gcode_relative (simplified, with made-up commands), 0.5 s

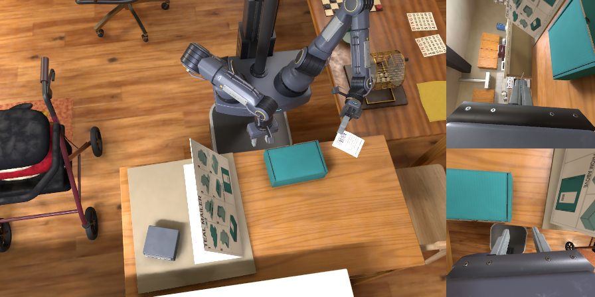R 432 -92 1034, 12 -1 -99, 21 -98 3, 46. L 447 222 1075, 82 -55 -17, -18 5 -98, 0. Base. Camera 1105 -364 2575, -39 7 -92, 13 99 2

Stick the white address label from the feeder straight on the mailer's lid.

T1 G91 G1 X67.4 Y117.3 Z-17.4 A0.1 B4.5 C-5.2 S46.3
T2 G91 G1 X-13.9 Y-86.2 Z-50.0 A2.1 B-2.3 C-34.3 S0.0
